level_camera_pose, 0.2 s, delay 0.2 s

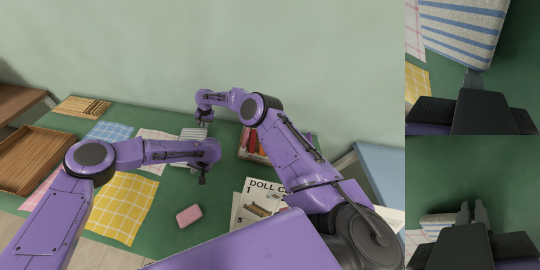R 11 647 563, 0 100 1, 98 1 -21, 13. L -43 646 299, -34 94 7, 92 34 -20, 0. Base. Head -18 52. Camera 687, 0 79 62, 100 0 0
R503662391500600501598501479013 L489661325466594507592534480000 B500500500 E500500

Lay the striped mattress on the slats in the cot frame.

R503662391499600500598501479013
